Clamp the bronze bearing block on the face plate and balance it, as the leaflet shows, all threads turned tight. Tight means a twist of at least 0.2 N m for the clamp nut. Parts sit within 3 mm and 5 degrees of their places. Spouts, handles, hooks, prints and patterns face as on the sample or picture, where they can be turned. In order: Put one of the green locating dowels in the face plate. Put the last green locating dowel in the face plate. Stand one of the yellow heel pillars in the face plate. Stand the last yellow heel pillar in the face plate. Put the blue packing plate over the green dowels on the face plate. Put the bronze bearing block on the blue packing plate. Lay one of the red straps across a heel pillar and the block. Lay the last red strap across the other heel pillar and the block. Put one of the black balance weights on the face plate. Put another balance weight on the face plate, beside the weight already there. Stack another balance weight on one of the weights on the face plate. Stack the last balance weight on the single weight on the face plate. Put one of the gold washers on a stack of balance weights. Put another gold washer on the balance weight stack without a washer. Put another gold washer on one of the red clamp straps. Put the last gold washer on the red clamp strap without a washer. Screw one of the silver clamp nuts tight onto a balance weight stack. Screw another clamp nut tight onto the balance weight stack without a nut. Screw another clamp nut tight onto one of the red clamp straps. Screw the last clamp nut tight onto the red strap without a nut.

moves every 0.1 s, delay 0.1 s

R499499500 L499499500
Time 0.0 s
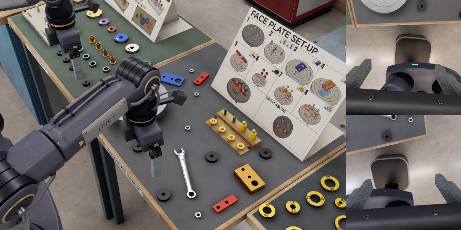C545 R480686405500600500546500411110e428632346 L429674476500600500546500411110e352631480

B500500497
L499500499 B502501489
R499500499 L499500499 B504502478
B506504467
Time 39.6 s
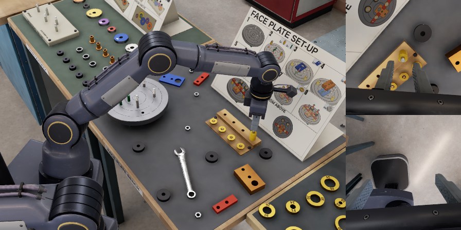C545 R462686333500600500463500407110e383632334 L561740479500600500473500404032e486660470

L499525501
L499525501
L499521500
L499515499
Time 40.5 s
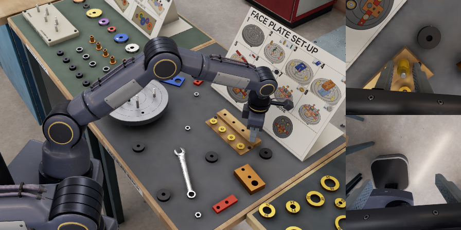C545 R462686333500600500463500407110e383632334 L562753480500600500473500404032e489664470

hold
hold
hold
hold
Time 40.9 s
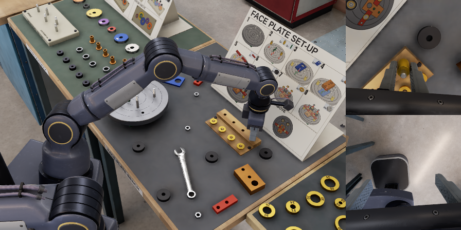C545 R462686333500600500463500407110e383632334 L562753480500600500473500404019e490664469

hold
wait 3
L498489500
L496477500
L488466502
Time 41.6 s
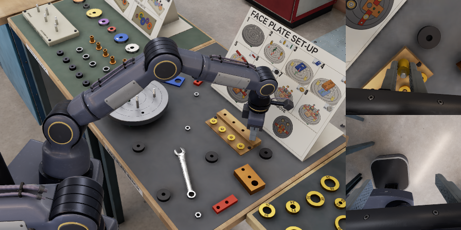C545 R462686333500600500463500407110e383632334 L561750480500600500473500404019e488662469

L476461506
L461467510
L451477512
L446483513
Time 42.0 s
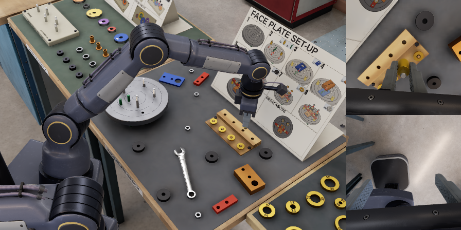C545 R462686333500600500463500407110e383632334 L550737483500600500473500404019e475648472

L444484513
L445485513
L444485514
L445485514
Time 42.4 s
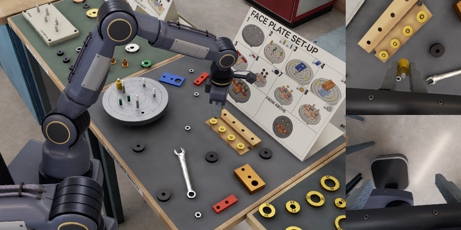C545 R462686333500600500463500407110e383632334 L527730488500600500473500404019e454636478

L445485514
L445485514
L445485514
L445485514
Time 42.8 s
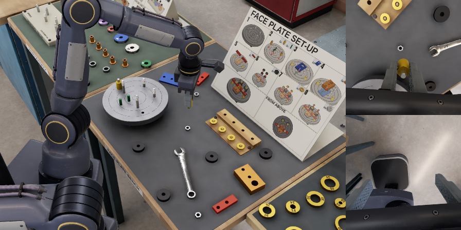C545 R462686333500600500463500407110e384632334 L507725494500600500473500404019e437632483

L445485514
L445487514
L449492512
L461503510
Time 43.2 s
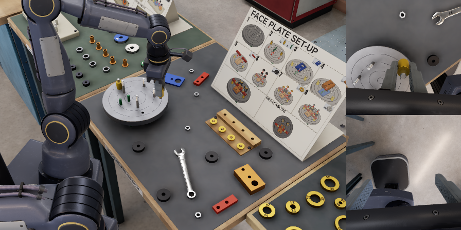C545 R462686333500600500463500407110e384632334 L481719500500600500473500404019e406634489

L473513507
L485520504
L492523502
L497525501
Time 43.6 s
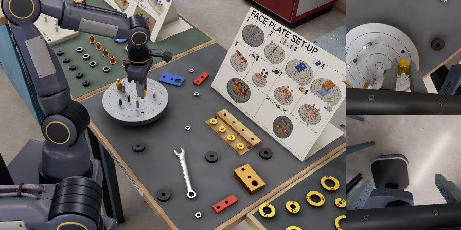C545 R462686333500600500463500407110e384632334 L472724503500600500473500404019e401635488

L499525500
L500523500
L499520500
L499511500
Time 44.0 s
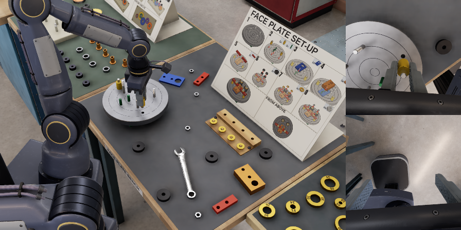C545 R462686333500600500463500407110e384632334 L471735503500600500473500404019e408633488

L499503500
hold
hold
L499502500
L499505501
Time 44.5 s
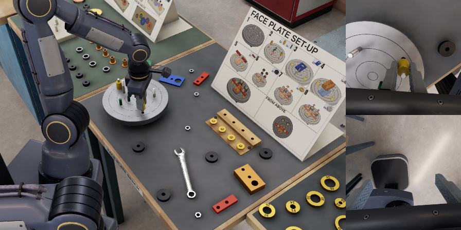C545 R462686333500600500463500407110e384632334 L471738503500600500473500404019e410633487

L499507501
L499507500
L499508499
L499509500
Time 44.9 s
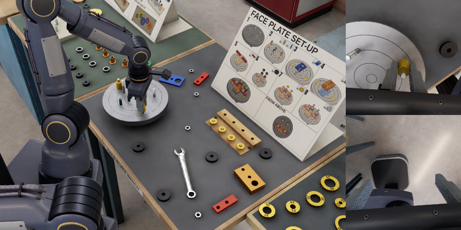C545 R462686333500600500463500407110e384632334 L471742503500600500473500404019e414632487

hold
L499502500
hold
hold
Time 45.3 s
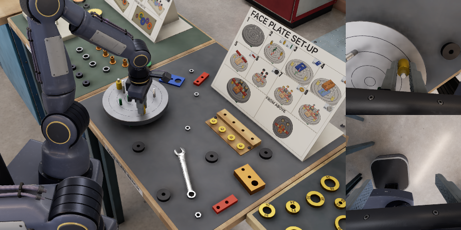C545 R462686333500600500463500407110e384632334 L471743503500600500474500404019e415632487

L499501500500500500510
L499501500500500500509
hold
hold
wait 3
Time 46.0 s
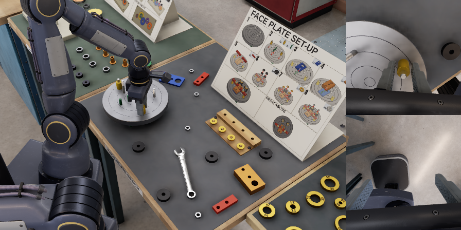C545 R462686333500600500463500407110e384632334 L471744503500600500474500404028e416632487

hold
L500489500
L500476501
L500462502
L501454505500500500538e467508506
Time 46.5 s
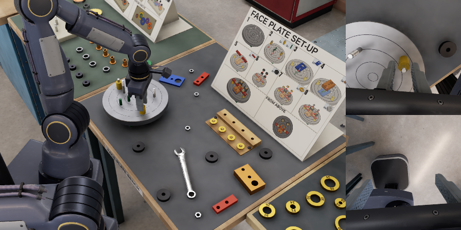C545 R462686333500600500463500407110e384632334 L471737503500600500473500404028e411633487

L504460516500501500500
L508473529500502500500
L513491541500502500500
L517503550500503500500
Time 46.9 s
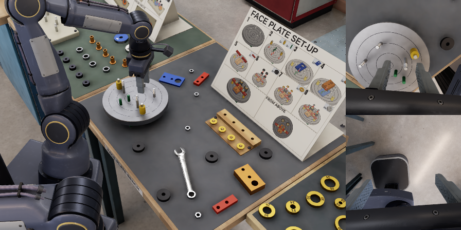C545 R461686333500600500463500407110e384632334 L474723512500600500472500404051e404635489

L517510554500503500500
L517511554500503500500
L517510556501503500500
L518510556502503500500
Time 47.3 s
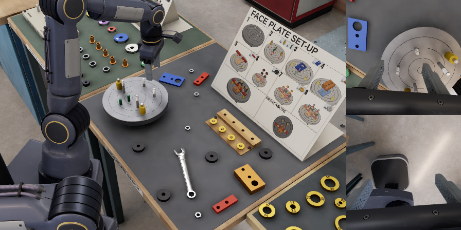C545 R462686333500600500463500407110e384632334 L482727537500600499467499406066e439633483

L517513557501504500500
L515516552500504499500
L512521542
L508525528501501499500
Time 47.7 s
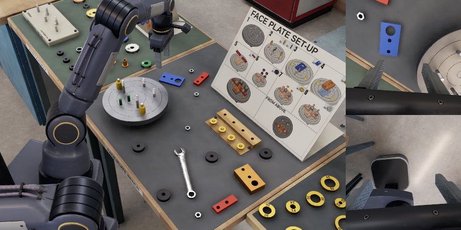C545 R462686333500600500463500407110e383632334 L489732557500600499463499407066e461643487

L504527516
L501528509
L500527504500500500500
L499523500
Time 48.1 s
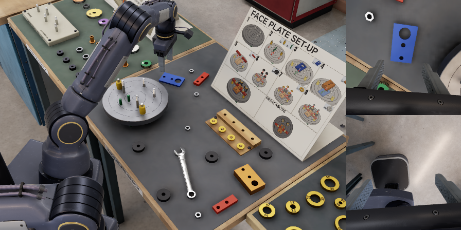C545 R462686333500600500463500407110e384632334 L491746563500600500462500407066e470654495

L499513499
hold
hold
hold
hold
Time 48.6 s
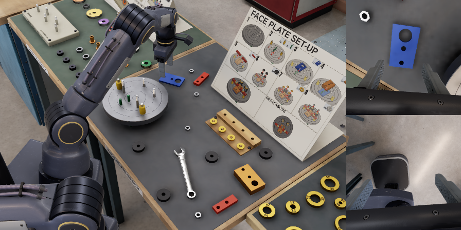C545 R462686334500600500463500407110e384632334 L491749563500600500462500407066e471655496

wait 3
L499505500500502499500
L499513501500503499500
L499518501500503500500
L499519500500503500500
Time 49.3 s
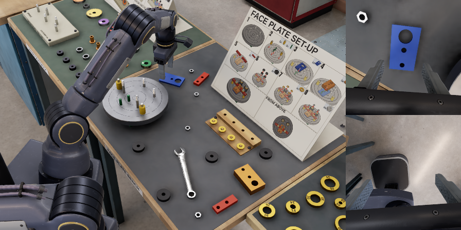C545 R462686333500600500463500407110e384632334 L491753563500600500460500409066e471656497

L499516500
L498511500
L499505500
L499501499
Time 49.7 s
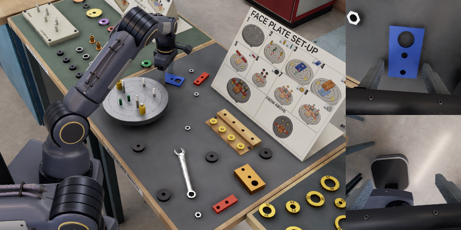C545 R462686334500600500463500407110e384632334 L491759564500600500458500409066e473660499

hold
L499498499500500500460
L499499500500500500460
L499499500500500500460
L498499500500500500460
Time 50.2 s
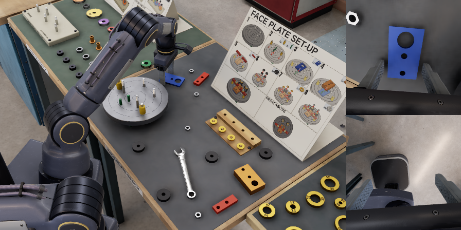C545 R462686333500600500463500407110e384632334 L491760564500600500458500409053e473660499

L498499499500500500490
L498499499500500500490
L498499499500500500490
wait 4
L499488500
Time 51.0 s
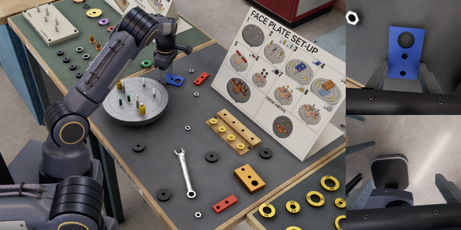C545 R462686334500600500463500407110e384632334 L491760563500600500458500409051e473660499

L499476499
L498460497501498500500e491482488
L494450493500496500500e486476483
L486450482500490499500e478469478
